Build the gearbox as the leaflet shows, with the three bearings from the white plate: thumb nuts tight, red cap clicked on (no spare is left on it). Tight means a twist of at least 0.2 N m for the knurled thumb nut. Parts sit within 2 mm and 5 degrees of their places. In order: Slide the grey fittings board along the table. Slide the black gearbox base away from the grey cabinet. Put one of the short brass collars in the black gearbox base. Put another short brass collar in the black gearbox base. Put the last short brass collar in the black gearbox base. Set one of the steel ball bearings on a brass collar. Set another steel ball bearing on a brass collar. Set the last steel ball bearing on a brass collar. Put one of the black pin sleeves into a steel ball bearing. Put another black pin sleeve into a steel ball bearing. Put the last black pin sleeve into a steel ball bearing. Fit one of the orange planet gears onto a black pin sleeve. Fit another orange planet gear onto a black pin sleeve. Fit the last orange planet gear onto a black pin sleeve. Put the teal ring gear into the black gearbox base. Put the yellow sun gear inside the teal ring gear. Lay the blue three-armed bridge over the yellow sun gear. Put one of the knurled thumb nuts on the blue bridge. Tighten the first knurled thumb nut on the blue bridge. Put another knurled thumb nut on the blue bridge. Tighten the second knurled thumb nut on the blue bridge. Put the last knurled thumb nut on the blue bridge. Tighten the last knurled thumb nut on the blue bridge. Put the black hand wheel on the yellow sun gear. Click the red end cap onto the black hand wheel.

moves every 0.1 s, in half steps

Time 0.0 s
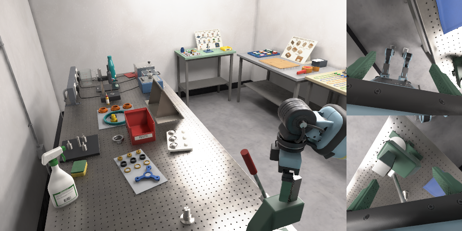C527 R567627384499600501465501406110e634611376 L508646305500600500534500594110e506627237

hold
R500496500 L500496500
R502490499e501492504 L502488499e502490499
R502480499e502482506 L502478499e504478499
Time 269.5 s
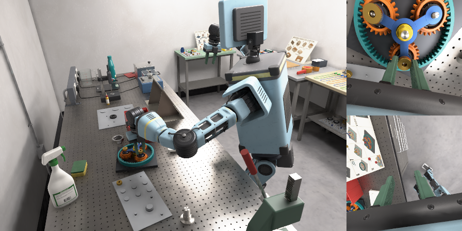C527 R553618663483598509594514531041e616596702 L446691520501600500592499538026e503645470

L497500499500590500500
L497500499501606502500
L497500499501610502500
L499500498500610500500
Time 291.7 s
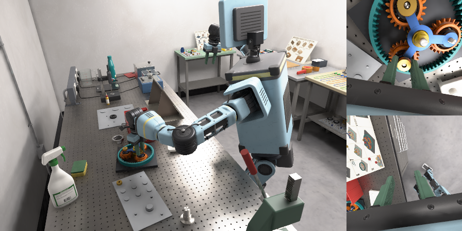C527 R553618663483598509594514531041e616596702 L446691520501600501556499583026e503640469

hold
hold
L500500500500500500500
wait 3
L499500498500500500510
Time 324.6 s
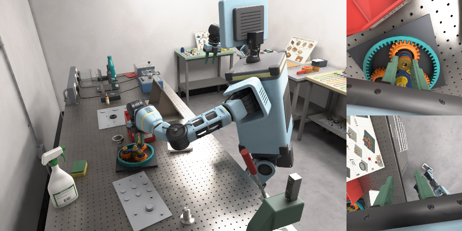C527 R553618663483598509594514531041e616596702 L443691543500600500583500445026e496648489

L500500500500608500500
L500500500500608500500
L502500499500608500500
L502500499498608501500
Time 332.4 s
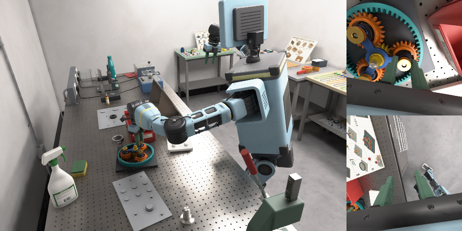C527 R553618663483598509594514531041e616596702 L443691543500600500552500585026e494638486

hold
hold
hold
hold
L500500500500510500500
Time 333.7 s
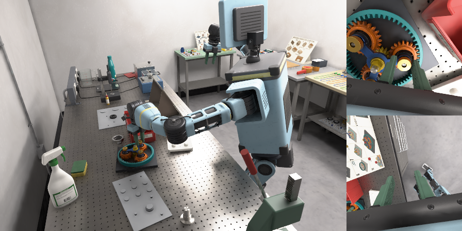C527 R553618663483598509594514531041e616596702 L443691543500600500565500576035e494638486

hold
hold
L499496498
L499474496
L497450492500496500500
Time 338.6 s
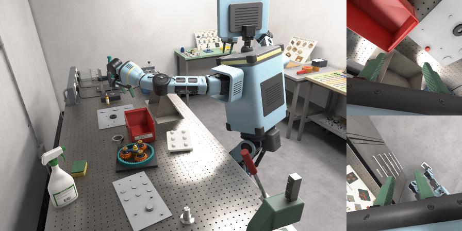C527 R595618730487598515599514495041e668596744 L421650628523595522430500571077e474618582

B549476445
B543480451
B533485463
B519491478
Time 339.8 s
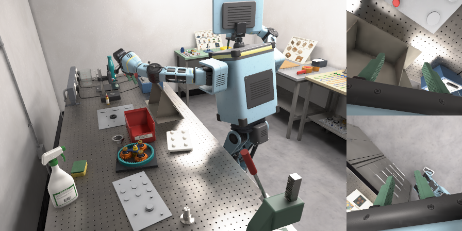C527 R608618753490598517597514479041e682596755 L419650681526595518442501582077e465618627

hold
hold
L502510480501484497500
L506522456505468496500
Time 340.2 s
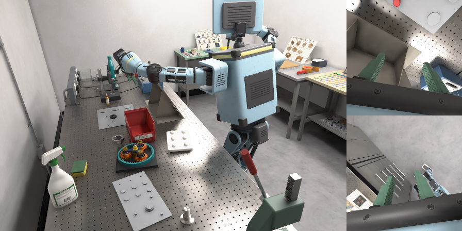C527 R608618754490598517597514479041e682596754 L420651680526595519438501579077e464619623

L506532432507454495500
L506536421508444493500
L504540420510440492500
L498544422511438494500
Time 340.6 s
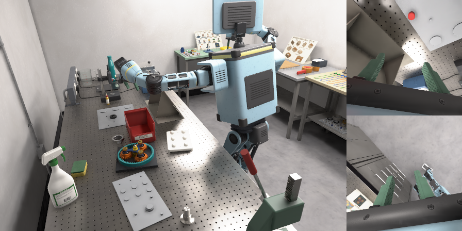C527 R607618753490598517597514479041e682596754 L421659664519592534413500549077e466625595

L487550428511438496500
L472556433511440496500
L456560448512440498500
L442562463510440499500
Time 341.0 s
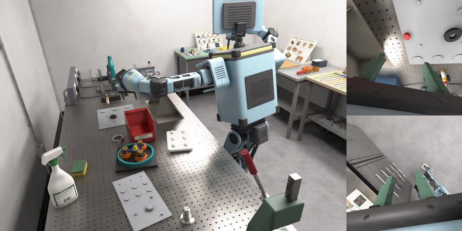C527 R608618753490598517597514479041e682596755 L415671650502589546400500505077e473622575

L430560482511440500500
L421556498511440502500
L415552513510440505500
L412548522510440505500
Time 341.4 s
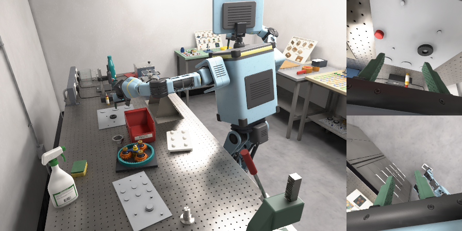C527 R608618753490598517597514479041e682596755 L399684648479585549408500460077e472625577

L413542529508440506500
L416538532507442508500
L433530528506452506500
L454520519504466505500e487516547
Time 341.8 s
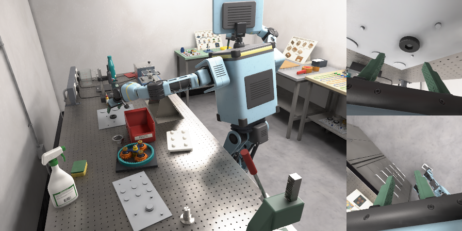C527 R608618753490598517597514479041e682596755 L381692654457581541432501427077e468633590

L474510509501482504500
hold
hold
hold
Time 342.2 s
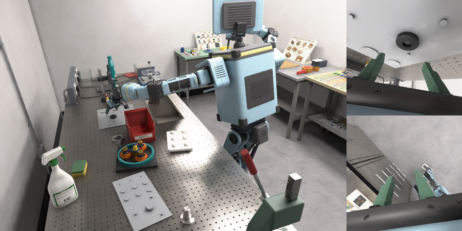C527 R608618753490598517597514479041e682596754 L378694655453580538438501422077e467633593

L503516501500500500488
L503532501
L503538501
L500534500
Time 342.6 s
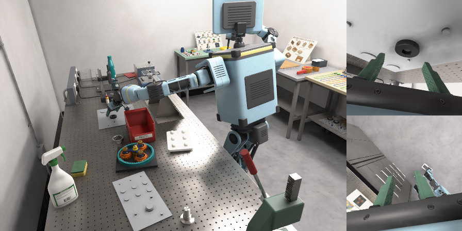C527 R608618753490598517597514479041e682596754 L379699656453580538438501422077e467635594

L499528498
L502522499
L500512500
L500506500
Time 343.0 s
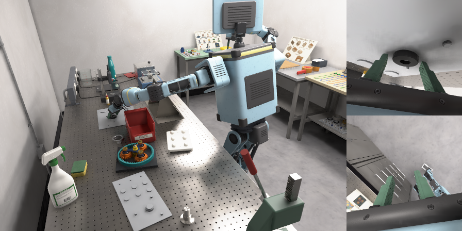C527 R608618753490598517597514479041e682596754 L379704655453580538438501422065e467637596

hold
hold
L500500500500500500474
hold
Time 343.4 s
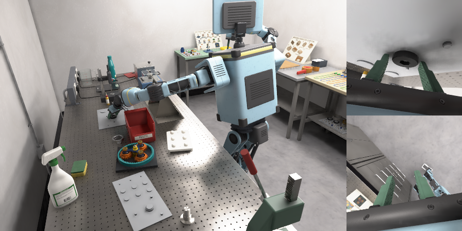C527 R608618753490598517597514479041e682596754 L378704655453580538438501422054e467637596

hold
hold
L500496500
L503472497
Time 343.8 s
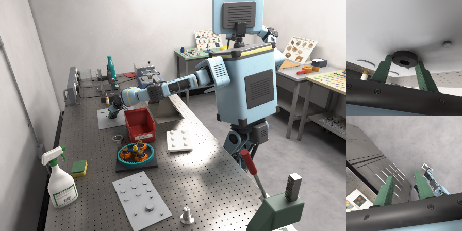C527 R608618753490598517597514479041e682596754 L379703655453580538438501422048e467637596

L506444487
L516430462498502501500
L527428439
L535430424500504500500
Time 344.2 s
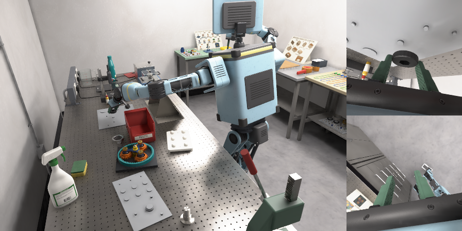C527 R608618753490598517597514479041e682596754 L383688646453580538437500422048e469629584

L538434421
L537438419502504499500
L537438419500504500500
L537438419499504498500e552462431
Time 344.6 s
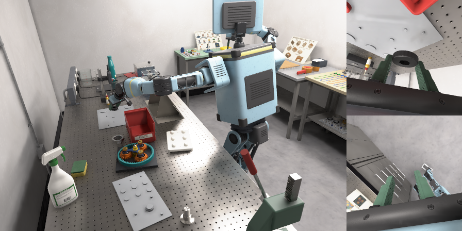C527 R608618753490598517597514479041e682596754 L391674628453580539435499424048e478617566

L539440418499504498500e554466436
L541450411500504500500e557466439
L543464406500504500500e562470442
L544478404501504497500e564480446
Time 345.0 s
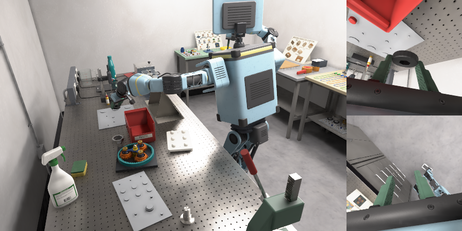C527 R608618753490598517597514479041e682596755 L401664609455580540433500425048e491610553

L544492402499504498500e563490450
L543500400500504500500
L545504399500504500500
L546504401499504498500
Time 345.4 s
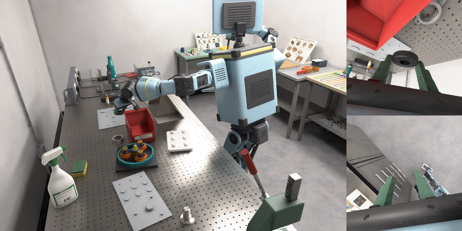C527 R608618753490598517597514479041e682596755 L411664587456580542431500427048e506609542

L546504401499504498500
L546504401e561522468
L546506401500504500500
L546510401
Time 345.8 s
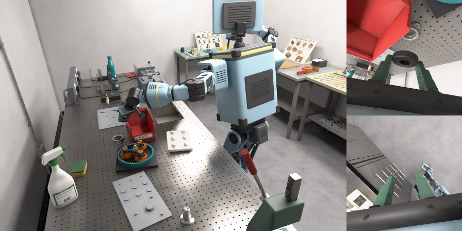C527 R608618753490598517597514479041e682596754 L421665565457580543429500429048e519613535

L544516402499502498500
L543528406499502498500
L540542409500504500500
L540552414500504500500
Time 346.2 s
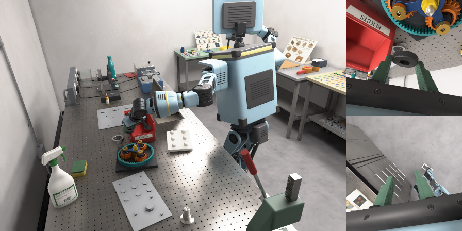C527 R608618753490598517597514479041e682596754 L430673545459580544428501431048e528619532

L537556419e520544495
L529546437498502501500
L519534457
L510516480
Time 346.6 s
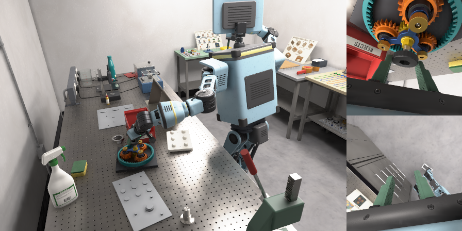C527 R608618753490598517597514479041e682596754 L436682533459580544427500432048e531626532

L502506495499500498500
L500500500
hold
hold
hold
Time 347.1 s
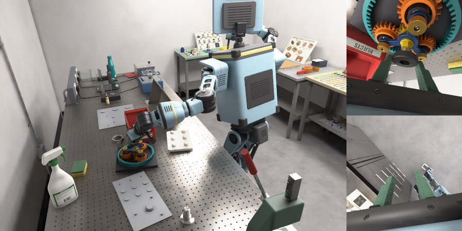C527 R608618753490598517597514479041e682596754 L436682532460580544427500432048e531626532

L500508500502500499500
L503516501504502499500
L501520502
L500518500
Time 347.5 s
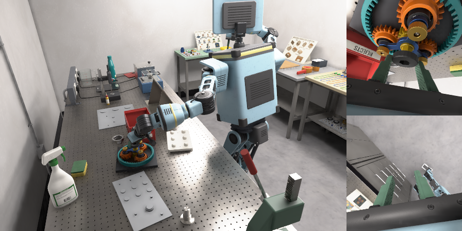C527 R608618753490598517597514479041e682596754 L436685533460580546426502433048e530628532

L500516500
L500516500
L500516500
L498518501
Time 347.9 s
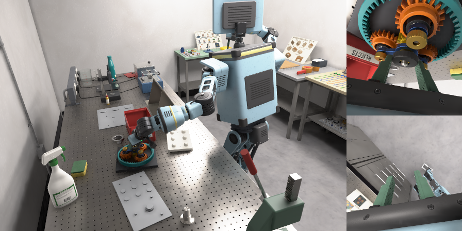C527 R608618753490598517597514479041e682596754 L436689533460580546426502433048e530630532

L500510500
hold
hold
L500502500500500500510
L500502500500500500506
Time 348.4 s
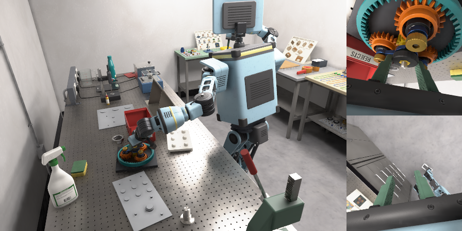C527 R608618753490598517597514479041e682596754 L436689533460580546426502433049e530631532

hold
hold
L498484505499500498500
L495460510
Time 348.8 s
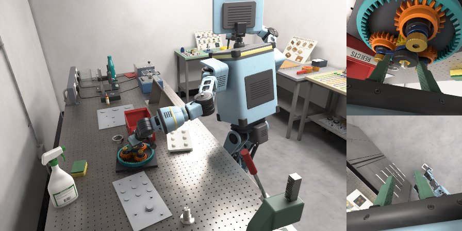C527 R608618753490598517597514479041e682596754 L436688533461580545426502433054e530630532

L485442529497500497500
L473436554492500494500
L463438575491500493497
L461444582490500491500e462448513
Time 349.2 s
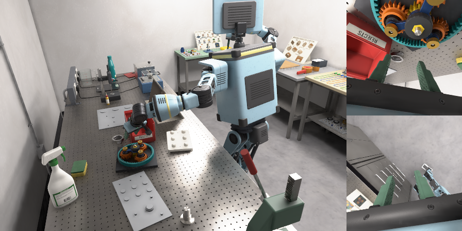C527 R608618753490598517597514479041e682596754 L431675543464583541426501432051e526618533

L462452585490500491500
L462462590490498491500
L464474596491498493500
L465486599491500493500
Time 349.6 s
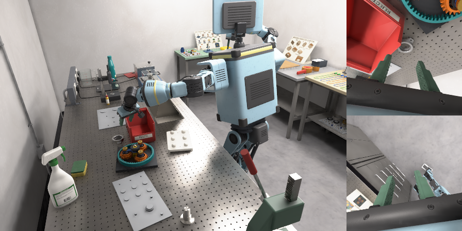C527 R608618753490598517597514479041e682596754 L422667563469589534427501432051e515608538

L468492601490500491500e440478534
L470496602490500491500e439486537
L475496604491500493500e438488541
L480498605491500493500e439494545
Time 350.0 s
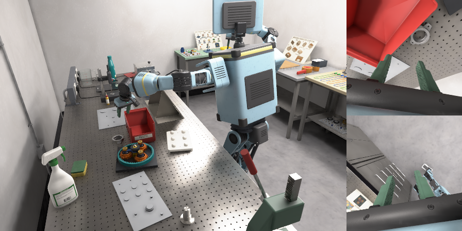C527 R607618753490598517597514479041e682596754 L416665586476593528427501432051e502604546

L482500604490500491500e438502547
L486500605490500491500e437512550
L489500606491498493500e440522551
L493500606489498493500e438534558
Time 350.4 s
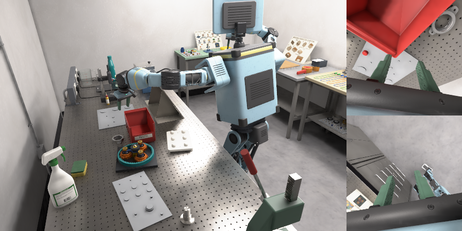C527 R608618753490598517597514479041e682596754 L413665609482596520427501431051e488606557

L497504605490500491500
L501518604490500491500
L502536597490500491500
L505554592490500491500
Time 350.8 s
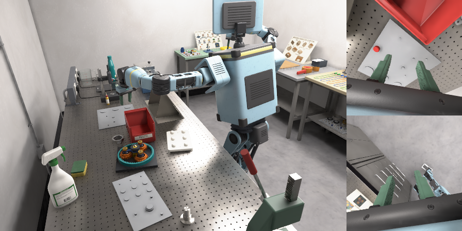C527 R608618753490598517597514479041e682596755 L412669631489599513428501431051e475618572

L507564585490498491500
L510570581491498493500
L513572578491500493500
L515570578488500491500
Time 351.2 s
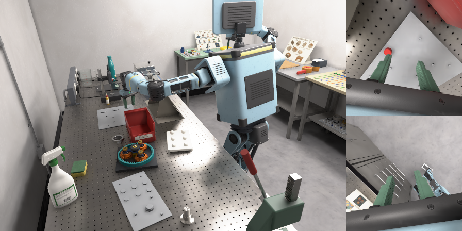C527 R608618753490598517597514479041e682596755 L414684649496600505428501430051e468633589

L512558570491500493500
L510544554494500496500
L507526532497500497500
L503512514
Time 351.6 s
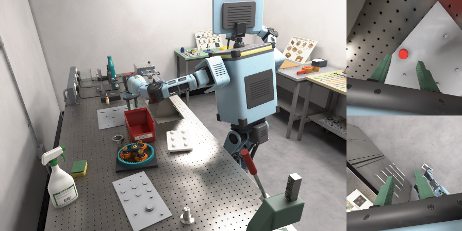C527 R608618753490598517597514479041e682596755 L417694662500600500428500430051e466640602

hold
L500500500
hold
L498508501505500507489
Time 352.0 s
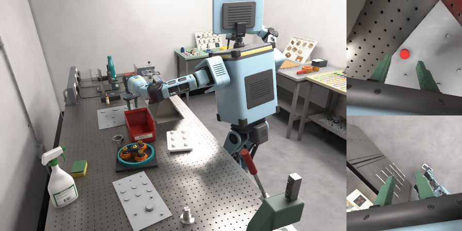C527 R608618753490598517597514479041e682596755 L416695662500600501428500430051e466641603

L496524501514500514500
L497534499515500514500
L499534498509500507500
L500530500
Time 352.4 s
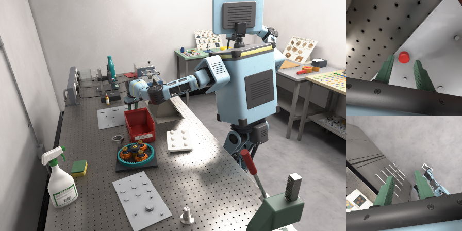C527 R608618753490598517597514479041e682596755 L416702662492599509428500430040e467641596

L499526503
L499518503
L500508500
L501502497
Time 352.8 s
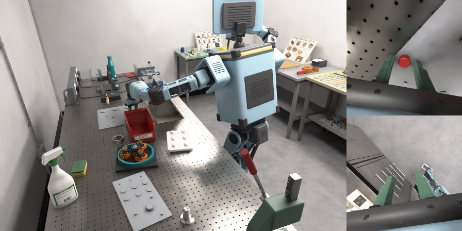C527 R608618753490598517597514479041e682596755 L416705662492599509428500430040e468643597

L502500499500500500473
L500500500
hold
hold
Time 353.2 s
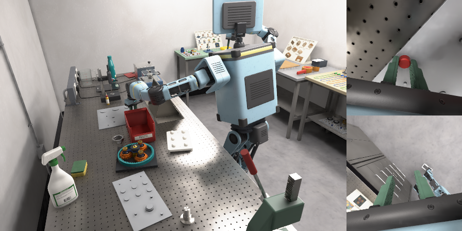C527 R608618753490598517597514479041e682596755 L416705662492599509428500430023e468642597

L500496500
L501472497
L502446489
L505428466
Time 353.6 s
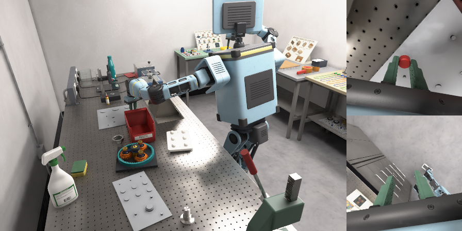C527 R608618753490598517597514479041e682596755 L417697660492599509428500430023e467640595

L509422442
L511420428
L511422424
L513424423
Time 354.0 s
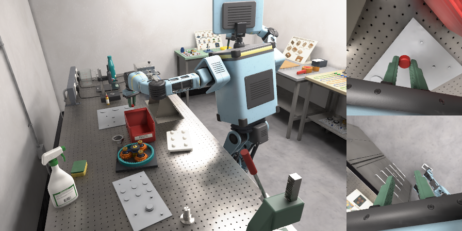C527 R608618753490598517597514479041e682596755 L419680644492599509428500430023e470628581

L514424425
L514432419
L513446411e544436438
L514466402e552440437
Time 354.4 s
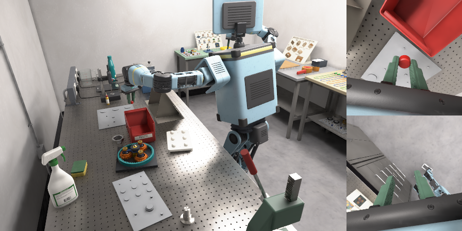C527 R608618753490598517597514479041e682596755 L422666626492599509428500430023e478613567

L516482397e557444439
L516496395
L516502395
L517502392
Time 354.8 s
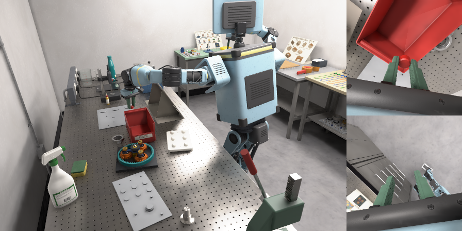C527 R608618753490598517597514479041e682596754 L426665602492599509428501430023e491601555

L517500392
L517502392e555488464
L515504393e551496465
L515504393e547496471
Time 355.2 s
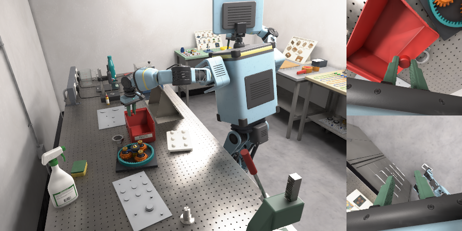C527 R608618753490598517597514479041e682596755 L430666579492599509429501430023e503598547

L518504394e544498474
L518512394498502501500e539506478
L516518395e533510480
L515530399e525516481
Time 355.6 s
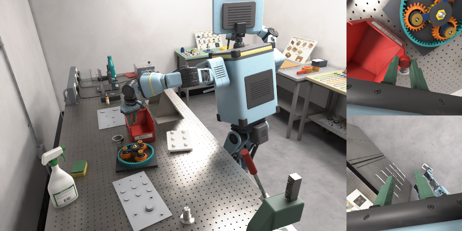C527 R608618753490598517597514479041e682596755 L433669556492599509428500431023e512599542

L515542404e517524483
L514552408
L514554412
L509542431
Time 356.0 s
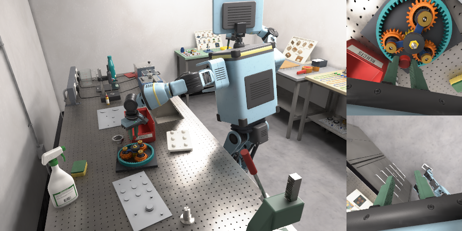C527 R608618753490598517597514479041e682596755 L437680536492599509428501431023e515605539

L507530453
L505516477
hold
L500500500499500498500
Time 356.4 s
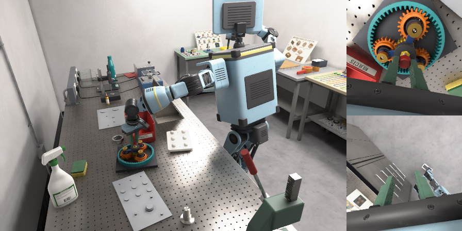C527 R608618753490598517597514479041e682596755 L437683532492599509428500431023e515607538

hold
hold
L500508500
L502516499
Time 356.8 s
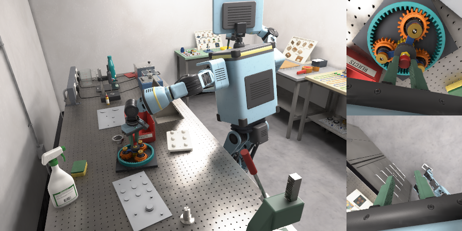C527 R608618753490598517597514479041e682596755 L437684532493599509428501431023e515608538

L499518498
L499516498
L500518500
L498518501
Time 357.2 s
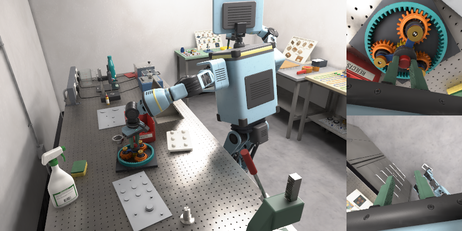C527 R608618753490598517597514479041e682596755 L438687531492599509428501431023e514609538

L498514501
hold
hold
L498508501
L498504501
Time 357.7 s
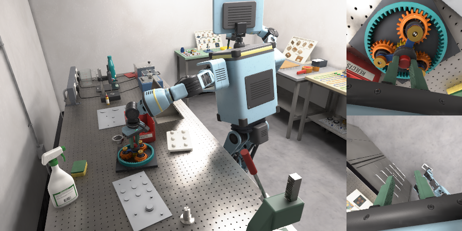C527 R608618753490598517597514479041e682596755 L438687531492599509428500431023e514609538

L498500501
L498496501
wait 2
L500500500
hold
